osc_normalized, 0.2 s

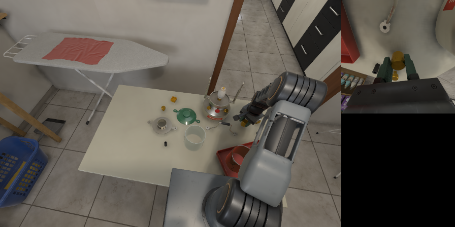R 529 -168 57, 0 0 -100, 76 66 0, 31. Base. Camera 11 177 812, 56 8 -83, 15 -99 0

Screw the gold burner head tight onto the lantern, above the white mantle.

[0.005, 0.001, 0.304, 0.000, 0.000, 0.000, 1.00, 0.000, 0.000, 0.000]
